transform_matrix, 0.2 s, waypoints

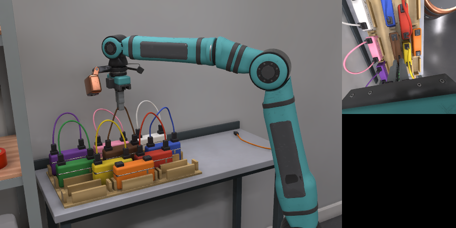R 679 260 283, 0 0 -100, -97 26 0, 4. Base. Camera -441 1145 645, 67 -69 -27, -72 -69 -3
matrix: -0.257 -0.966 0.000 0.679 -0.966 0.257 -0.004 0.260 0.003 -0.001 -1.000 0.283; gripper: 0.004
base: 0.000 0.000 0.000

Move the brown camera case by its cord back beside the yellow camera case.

matrix: -0.257 -0.966 0.001 0.692 -0.966 0.257 -0.004 0.255 0.003 -0.002 -1.000 0.278; gripper: 0.000
